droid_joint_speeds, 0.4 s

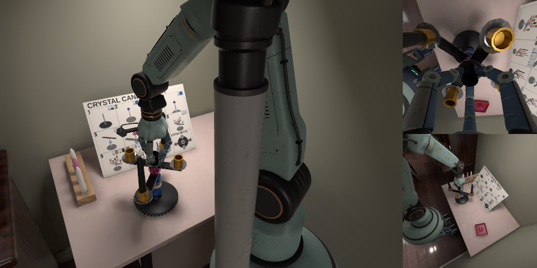R joints -7 8 125 -2 40 57, 359 47 216, 0 0 -100, 67 -75 0, 25, tips 0 -20 146, 18 10 146, -18 10 146. Torso joints 273. Base. Camera -165 403 769, 54 -59 -59, -70 -71 7

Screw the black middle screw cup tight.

[-0.01, -0.01, 0.01, -0.02, -0.02, 2.06, 0.93, 0.000, 0.000, 0.000, 0.000, 0.000, 0.000, 0.000, 0.000, 0.000, 0.000, 0.000, 0.000, 0.000]
